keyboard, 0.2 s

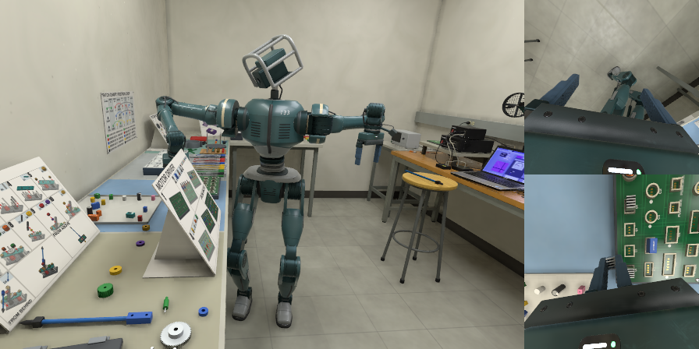R -377 417 1261, -10 94 32, 96 1 28, 15. L 459 276 1177, -1 100 0, -84 -1 -54, 110. Base. Camera 500, 1 29 96, 100 -5 0

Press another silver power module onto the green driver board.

R> d21 f2 w13 e7 x7
